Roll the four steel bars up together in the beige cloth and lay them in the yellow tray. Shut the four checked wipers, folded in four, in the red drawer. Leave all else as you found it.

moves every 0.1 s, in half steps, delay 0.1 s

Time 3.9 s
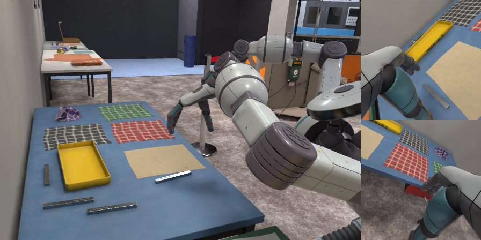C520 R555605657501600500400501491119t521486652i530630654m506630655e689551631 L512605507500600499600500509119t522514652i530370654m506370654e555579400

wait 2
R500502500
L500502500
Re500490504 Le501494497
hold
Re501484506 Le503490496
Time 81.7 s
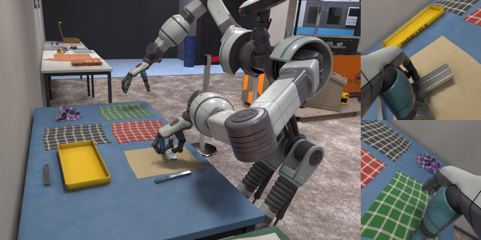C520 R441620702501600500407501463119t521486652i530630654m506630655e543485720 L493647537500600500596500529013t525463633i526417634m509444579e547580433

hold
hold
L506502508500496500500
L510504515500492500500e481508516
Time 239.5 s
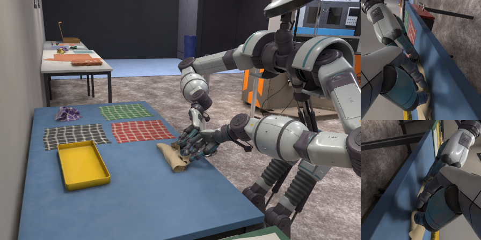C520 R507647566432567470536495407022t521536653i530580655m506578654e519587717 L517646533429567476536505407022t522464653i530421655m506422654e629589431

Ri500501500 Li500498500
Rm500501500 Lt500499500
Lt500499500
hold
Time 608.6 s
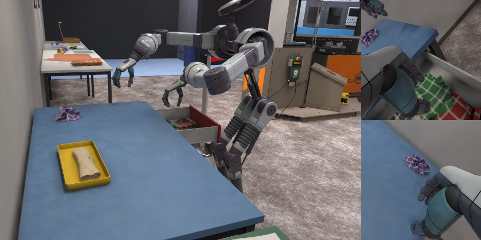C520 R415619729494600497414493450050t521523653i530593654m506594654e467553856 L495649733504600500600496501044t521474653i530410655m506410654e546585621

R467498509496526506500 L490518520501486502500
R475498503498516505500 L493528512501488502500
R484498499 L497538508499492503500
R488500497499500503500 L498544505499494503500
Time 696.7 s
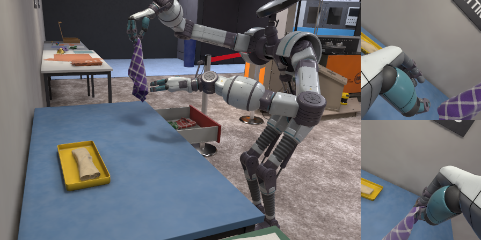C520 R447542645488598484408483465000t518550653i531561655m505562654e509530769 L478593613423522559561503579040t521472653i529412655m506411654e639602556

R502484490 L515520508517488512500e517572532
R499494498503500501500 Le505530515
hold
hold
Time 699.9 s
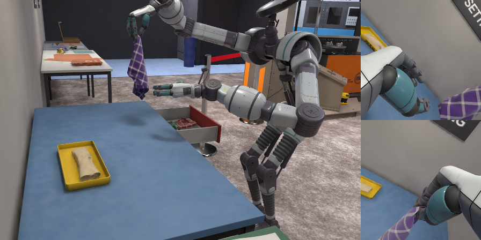C520 R447540644487598487408483464000t518550653i531561655m505562654e509528766 L480595614419514557557500582040t521472653i529412655m506411654e641611560

hold
hold
R499500498507488506500
R499500494511476510500
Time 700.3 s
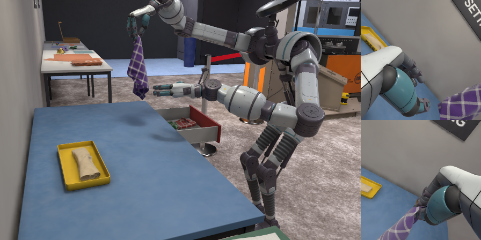C520 R447540644486598489410482461000t518550653i531561655m505562654e509528766 L480595614419514557557500582040t521472653i529412655m506411654e641611560

R499500494512472512500
R499500494512472512500e501496506
R499500494514472511500
R499498494514472511500
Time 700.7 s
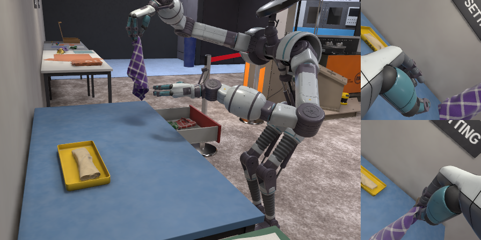C520 R446540643478597496424480439000t518550653i531561654m505562654e509528767 L480595614419514557557500582040t521472653i529412655m506411654e641611560

R499500494514472511500
R499502494514472511500
R499500494512472512500
R499500494512470512500
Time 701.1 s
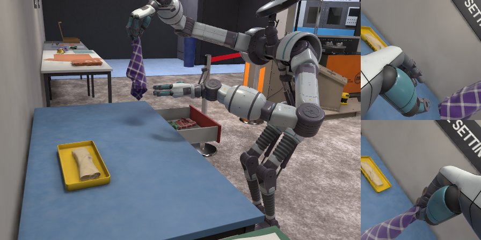C520 R446540641469595500441481422000t518550653i531561654m505562654e509528766 L480595613419514557557500582040t521472653i529412655m506411654e641611560

R500500496514470511500
R500500496514472511500e500494500
R501500493514472511500
R499502494514472511500
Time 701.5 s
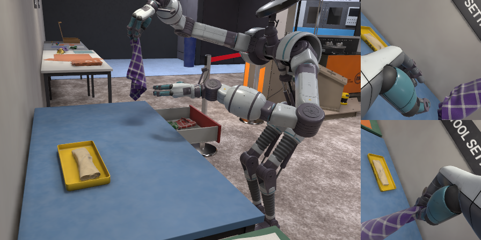C520 R446540640462593502458485411000t518550653i531561654m505562655e509528766 L480595614419514557557500582040t521472653i529412655m506411654e641611560

R499502494511472510500
R500502496511472510500
R501502497510472513500 L500500500
R501502497507472514500
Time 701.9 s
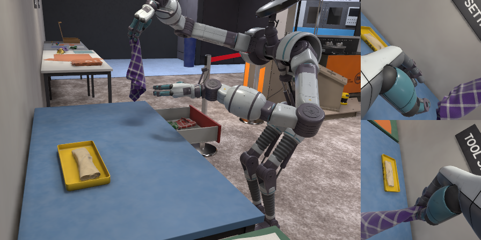C520 R445540639454589501479490403000t518550653i531560654m505562655e509529766 L479595613419514557557500582040t521472653i529412655m506411654e641611560

R501504497501470515500e498514519
R500504500498470514500
R499504503498470514500
R500506500498470514500
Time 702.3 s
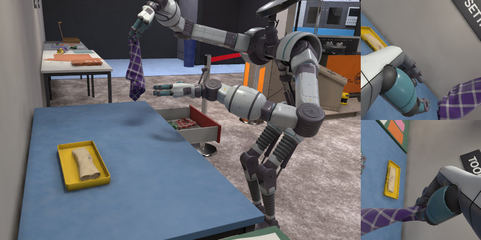C520 R445540638445583489503489401000t518550653i531560654m505562655e509533770 L480595613419514557557500582040t521472653i529412655m506411654e641611560

R499506498499470516500
R499504498499470516500
R499504498498470514500
R500504500498472514500
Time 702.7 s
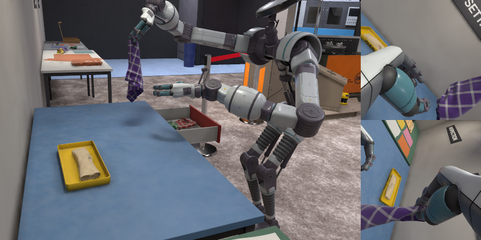C520 R445541637439576475526489404000t518550653i531560654m505562655e508540773 L480595613419514557557500582040t521472653i529412655m506411654e641611560

R500506500498472514500
R499506498499470516500e499524507
R497506499499470516500
R497504499499470516500
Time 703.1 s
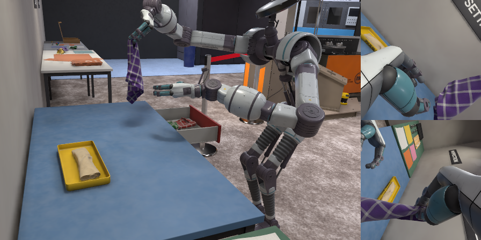C520 R445542637438568460547492412000t518550653i531560654m505562655e507545774 L480595614419514557557500582040t521472653i529412655m506411654e641611560

R497504499498470514500
R497508499498470514500
R497506499499470516500
R497504499499472516500
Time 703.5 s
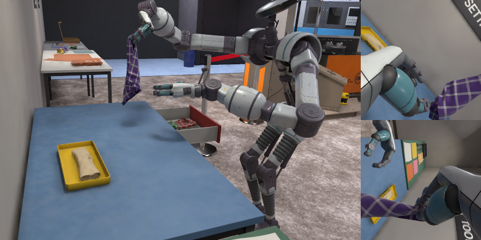C520 R445542636441560445567497425000t518550653i531560654m505562655e507552772 L480595613419514556557500582040t521472653i529412655m506411654e641611560

R499502498500484509500e500506491
hold
hold
hold
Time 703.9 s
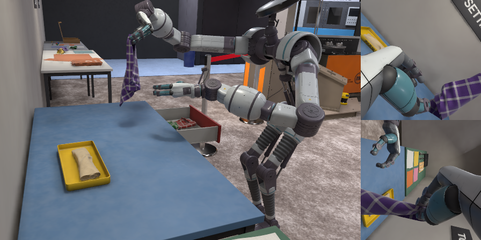C520 R445543635443557441572500430000t518550653i531560654m505562655e507553771 L480595613419514557557500582040t521472653i529412655m506411654e641611560

hold
hold
hold
R499500503
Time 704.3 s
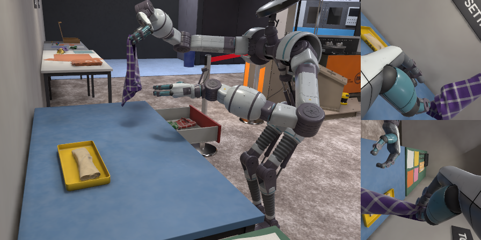C520 R444543635443557441572500430000t518550653i531560654m505562655e507553771 L480595613419514557557500582040t521472653i529412655m506411654e641611560

hold
hold
hold
hold
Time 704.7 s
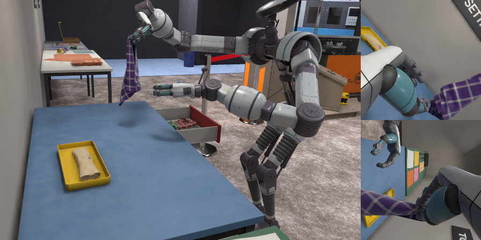C520 R444543636443557441572500430000t518550653i531560654m505562655e507553771 L480595613419514557557500582040t521472653i529412655m506411654e641611560

hold
hold
hold
hold
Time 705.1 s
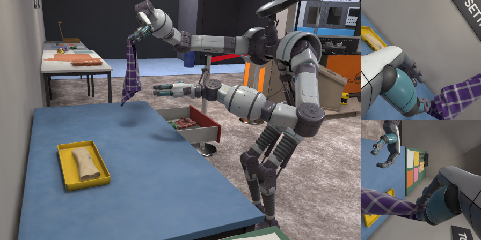C520 R444543636443557441572500430000t518550653i531560654m505562655e507553771 L480595613419514557557500582040t521472653i529412655m506411654e641611560

hold
hold
hold
hold
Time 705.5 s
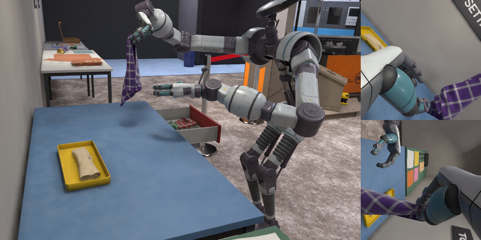C520 R444543636443557441572500430000t518550653i531560654m505562655e507553771 L480595613419514557557500582040t521472653i529412655m506411654e641611560

hold
hold
hold
hold
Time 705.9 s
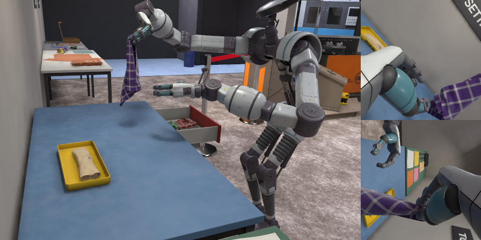C520 R444543636443557441572500430000t518550653i531560654m505562655e507553771 L480595613419514557557500582040t521472653i529412655m506411654e641611560

hold
hold
hold
hold
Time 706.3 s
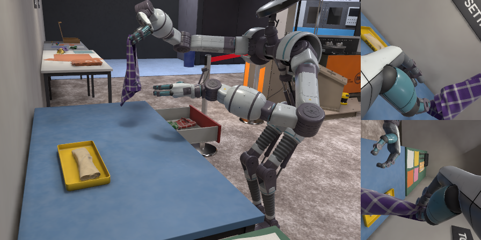C520 R444543636443557441572500430000t518550653i531560654m505562655e507553771 L480595613419514557557500582040t521472653i529412655m506411654e641611560

hold
R504500503505488506500
R507500506512476512500
R507500506516472515500
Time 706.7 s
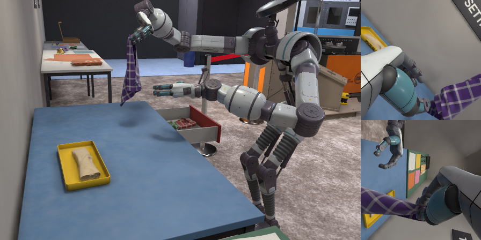C520 R445543636446557439577506437000t518550653i531560654m505562655e507552769 L480595614419514556557500582040t521472653i529412655m506411654e641611560

R507502506516472515500
R507502506518472514500
R505500506518474514500e501472473
R507500506516474515500e500468476
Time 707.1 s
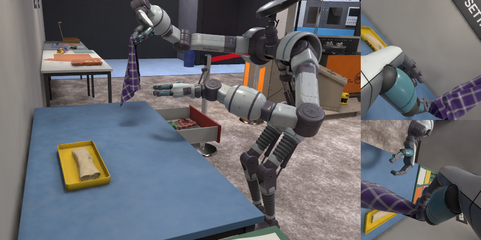C520 R447543638453559435587521456000t518550653i531560654m505562655e507548763 L480595613419514556557500582040t521472653i529412655m506411654e641611560

R507500506515474513500
R507502506517474512500
R507500506518474514500
R507500506518474514500
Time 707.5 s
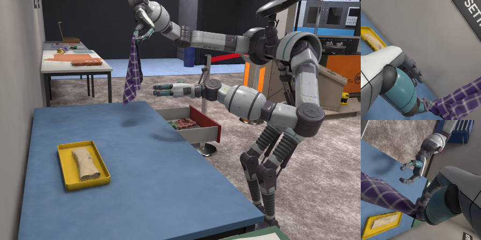C520 R449543639460561432591534477000t517550653i531560654m505562655e507542758 L480595613419514556557500582040t521472653i529412655m506411654e641611560

R507502506518474514500
R507500506516474515500
R507500506516474515500
R506500504518474514500
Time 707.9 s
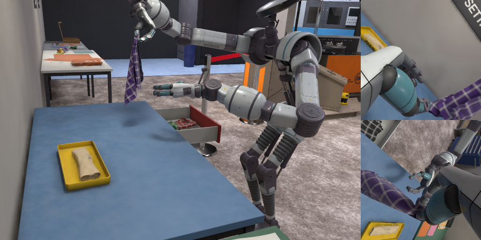C520 R450544641467565432589545500000t517550653i531560654m505562655e508538752 L480595613419514556557500582040t521472653i529412655m506411654e641611560

R506500504517476512500e506470471
R505500502511484508500
hold
hold
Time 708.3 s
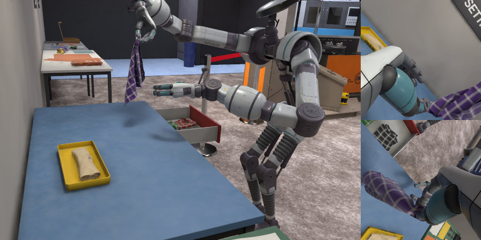C520 R452544641471568433585550514000t517550653i531560654m505562655e509534749 L480595613419514557557500582040t521472653i529412655m506411654e641611560

hold
hold
hold
hold
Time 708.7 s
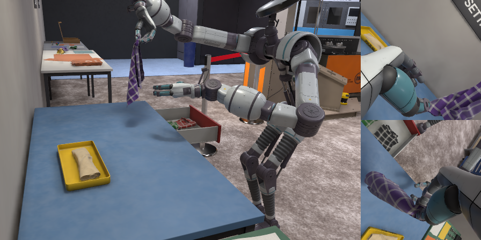C520 R451544641471568433585550514000t517550653i531560654m505562655e509534749 L480595613419514557557500582040t521472653i529412655m506411654e641611560

hold
hold
hold
hold
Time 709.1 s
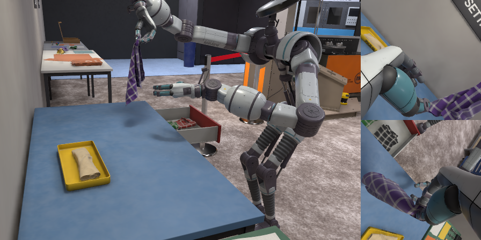C520 R451544641471568433585550514000t517550653i531560654m505562655e509534749 L480595613419514557557500582040t521472653i529412655m506411654e641611560

hold
hold
hold
hold
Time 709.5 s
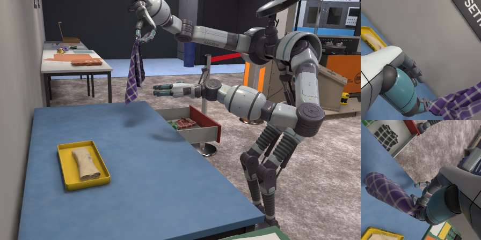C520 R451544641471568433585550514000t517550653i531560654m505562655e509534749 L480595613419514557557500582040t521472653i529412655m506411654e641611560

hold
hold
hold
hold
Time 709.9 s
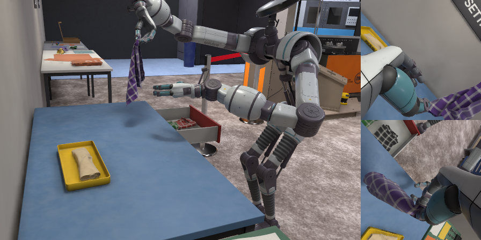C520 R451544641471568433585550514000t517550653i531560654m505562655e509534749 L480595613419514557557500582040t521472653i529412655m506411654e641611560

hold
hold
hold
hold
